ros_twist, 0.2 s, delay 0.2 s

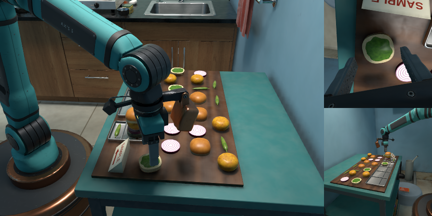R 622 -302 65, 0 0 -100, -38 92 0, 71. Base. Camera 712 -794 518, -10 83 -55, 99 11 -1

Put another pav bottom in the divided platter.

twist: {linear: {x: -0.003, y: -0.001, z: -0.063}, angular: {x: 0.00, y: 0.00, z: -0.05}}
gripper: {position: 0.071}
cmd_vel: {linear: {x: 0.000, y: 0.000}, angular: {z: 0.00}}
